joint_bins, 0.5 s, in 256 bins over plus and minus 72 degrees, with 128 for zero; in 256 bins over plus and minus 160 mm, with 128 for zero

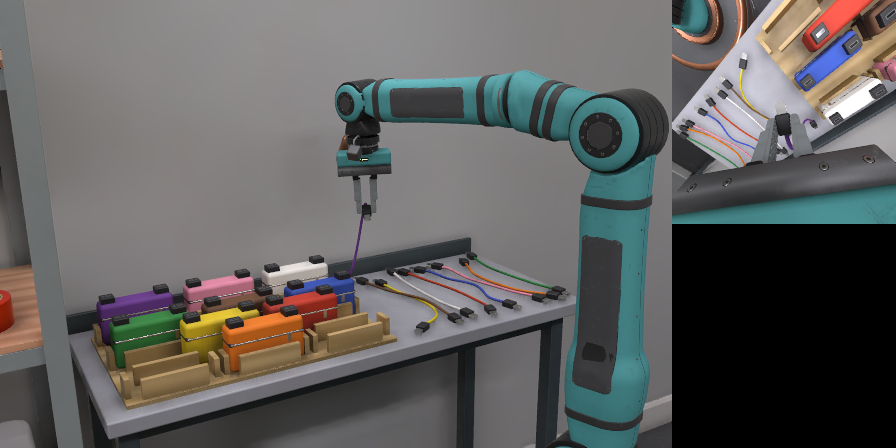R joints 2 -5 99 -1 88 45, 598 -23 242, -3 -2 -100, 73 68 -4, 19. Base. Camera -441 1145 645, 67 -69 -27, -72 -69 -3

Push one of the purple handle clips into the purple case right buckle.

129 138 101 124 140 136 1 128 128 128
